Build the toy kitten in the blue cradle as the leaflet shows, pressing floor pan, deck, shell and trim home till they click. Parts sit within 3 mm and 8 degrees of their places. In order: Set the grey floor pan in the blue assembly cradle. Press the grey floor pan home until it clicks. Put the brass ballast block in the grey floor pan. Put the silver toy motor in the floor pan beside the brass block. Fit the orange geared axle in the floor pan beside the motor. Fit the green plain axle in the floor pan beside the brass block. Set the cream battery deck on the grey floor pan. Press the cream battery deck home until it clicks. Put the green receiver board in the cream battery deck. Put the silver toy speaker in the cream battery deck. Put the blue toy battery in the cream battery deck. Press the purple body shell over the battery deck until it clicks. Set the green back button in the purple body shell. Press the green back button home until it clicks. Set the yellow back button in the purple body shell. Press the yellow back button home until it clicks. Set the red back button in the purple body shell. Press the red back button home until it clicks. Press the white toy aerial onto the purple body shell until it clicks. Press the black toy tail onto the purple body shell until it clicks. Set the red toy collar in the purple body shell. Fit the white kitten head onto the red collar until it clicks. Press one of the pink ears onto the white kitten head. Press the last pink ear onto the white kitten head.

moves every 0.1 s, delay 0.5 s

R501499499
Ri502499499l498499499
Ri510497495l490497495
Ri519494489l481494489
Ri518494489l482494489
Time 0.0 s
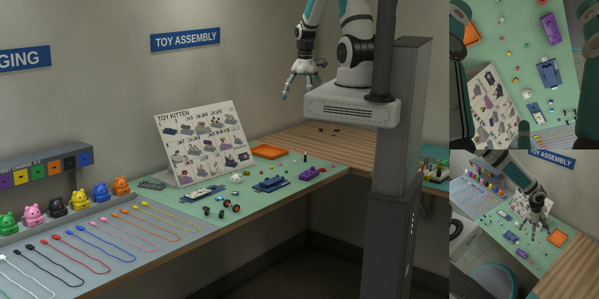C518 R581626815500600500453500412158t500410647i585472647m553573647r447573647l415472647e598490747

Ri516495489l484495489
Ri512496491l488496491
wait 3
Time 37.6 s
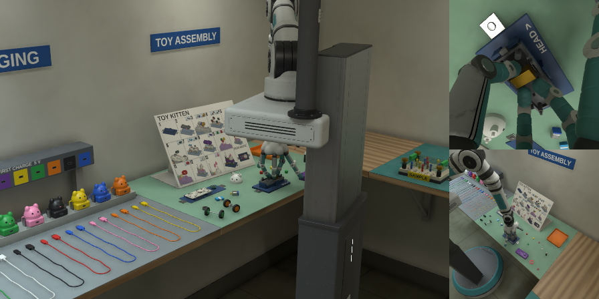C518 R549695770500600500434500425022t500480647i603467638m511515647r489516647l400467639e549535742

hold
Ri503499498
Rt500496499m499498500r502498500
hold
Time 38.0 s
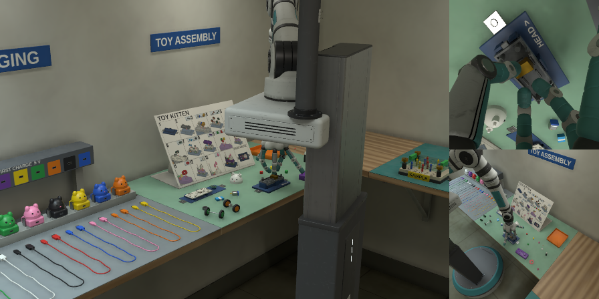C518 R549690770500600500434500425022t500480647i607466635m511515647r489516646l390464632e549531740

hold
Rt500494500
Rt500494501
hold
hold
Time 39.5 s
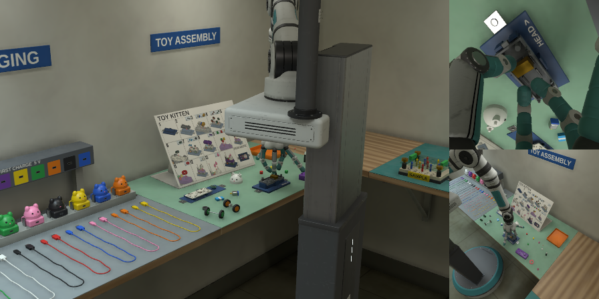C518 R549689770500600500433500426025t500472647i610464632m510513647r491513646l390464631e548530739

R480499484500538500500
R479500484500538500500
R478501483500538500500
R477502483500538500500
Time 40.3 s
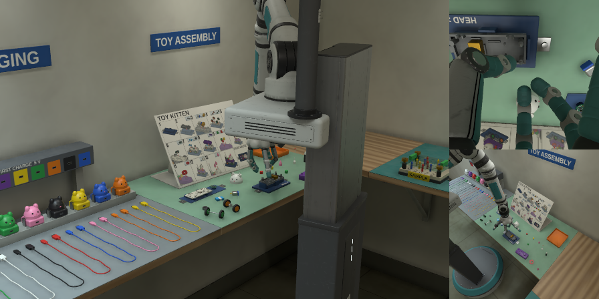C518 R533687761500600500401500516025t500472647i610464632m510513647r491513646l389464631e537525736

R478506484500538500500
R479507485500537500500
R482509486500534500500
R490512490500522500500
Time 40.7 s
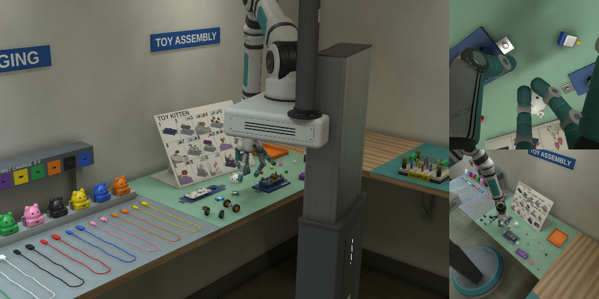C518 R523688754500600500426500567025t500472647i610464632m510513647r491513646l389464631e528526735

R496513496500509500500
R500508499
hold
hold
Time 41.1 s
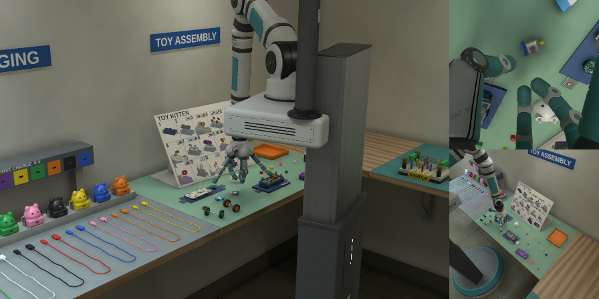C518 R513691748500600500473500596025t500472647i610464632m510513647r491513646l389464631e519528733

hold
R500506500
R500511500501500500500
R501513499
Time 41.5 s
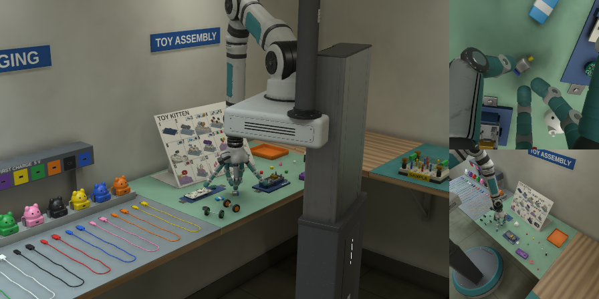C518 R510696745500600499493501600025t500472647i610464632m510513647r491513646l389464631e515532734

R501512499
R501507499
R500502499
hold
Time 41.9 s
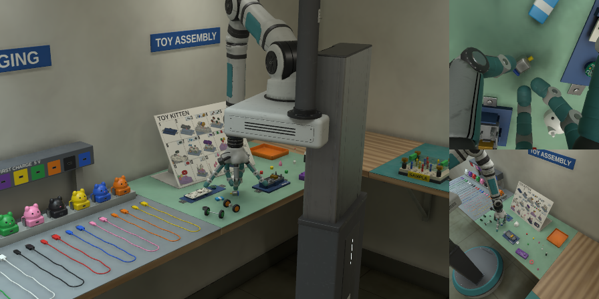C518 R510697745500600500493500600025t500472647i610464632m510513647r491513646l389464631e515534734

hold
Rt500505500m498497500r502498500
hold
Rt500505500r502497500
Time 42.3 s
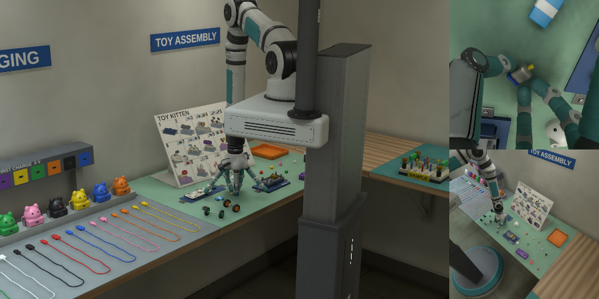C518 R510702745500600500493500600025t500472647i610464632m510513647r491513646l389464631e514538736

Rm498498500
Rm498497500r501497500
Rt500502499
Rt500503499
Rt500505498m499497499r502497500
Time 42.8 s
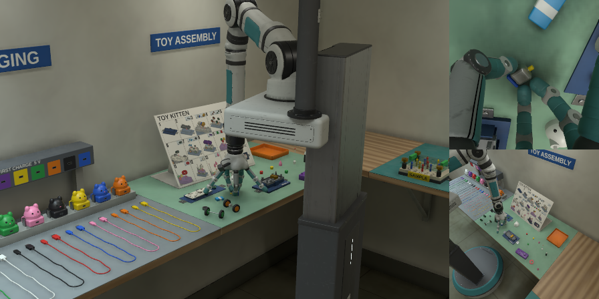C518 R510703745500600500493500600020t500475647i610464632m508512647r492512646l389464631e514538736

Rt500506498m498496499
Rt500506497
Rt500506497m498495498r503496498
hold
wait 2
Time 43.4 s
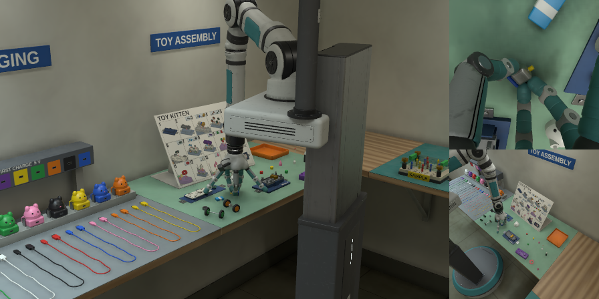C518 R510702745500600500493500600016t500477647i610464632m507510648r492510648l389464631e514538736

R501492500
R503484501500499500500
R510474507500494500500
R520468513500488500500
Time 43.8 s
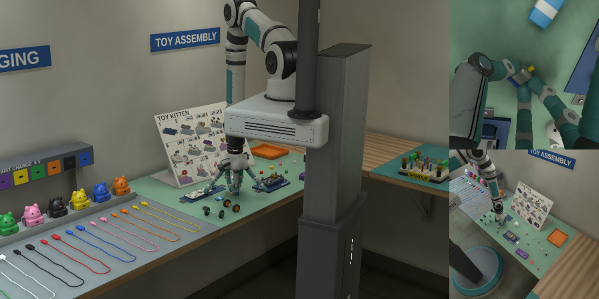C518 R510702745500600500493500600015t500478646i610464632m507510648r493510648l389464631e514538736

R534468519500480500500
R544473523500473500500
R548483530500469500500
R547492533499468500500
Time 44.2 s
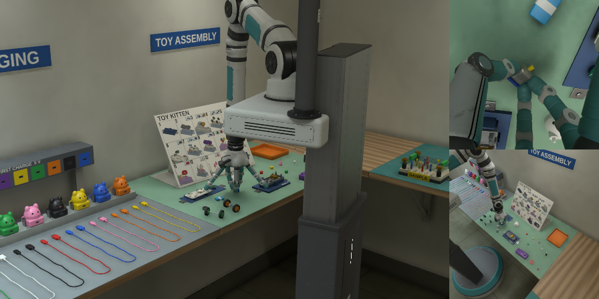C518 R511698746500600500491500600015t500478647i610464632m507510648r493510648l389464631e515535735

R541499531500470500500
R534504525500475499500
R520510515500485499500
R507513505501494499500
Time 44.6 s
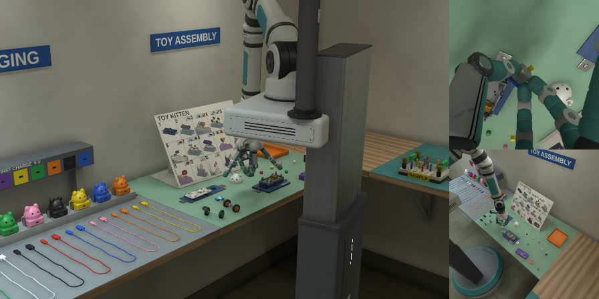C518 R526686754500600500460500592015t500478647i610464632m507510648r493510648l389464631e529524734

R500509500
hold
hold
hold
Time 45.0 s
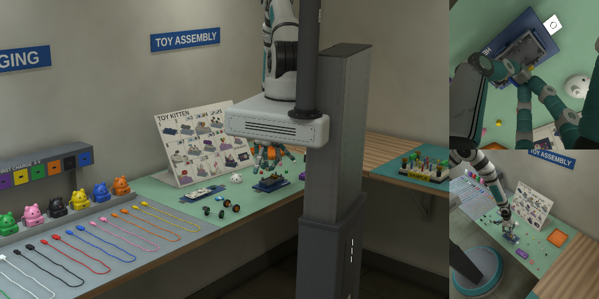C518 R543686767500600499427500568015t500478646i610464632m507510648r493510648l389464631e544525737

R500500497501500502500
R501502497503500503500
R501504498
R501506498
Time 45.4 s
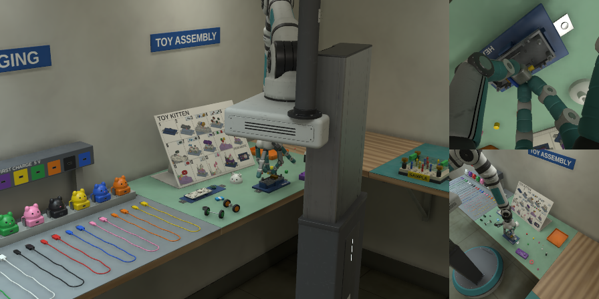C518 R544690767500600500425500567015t500478646i610464632m507510648r493510648l389464631e545529739

R500508499
R500509499
R500509499
R500507499
